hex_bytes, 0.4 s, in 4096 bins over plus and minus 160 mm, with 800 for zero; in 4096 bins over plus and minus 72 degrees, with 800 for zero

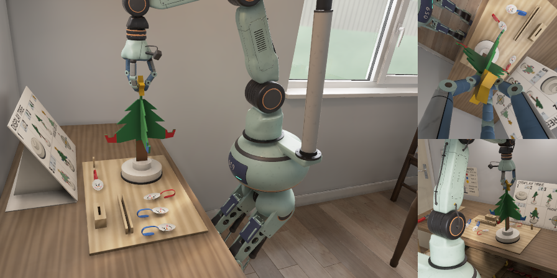R -208 255 995, 3 100 2, -91 3 -41, 8, tips 0 -22 146, 5 5 145, -6 5 145. Base. Camera 1372, 4 39 92, 100 -9 0

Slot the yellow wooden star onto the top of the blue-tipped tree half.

7EE7CC8507EA822803F78800800800800800800800800800800800800
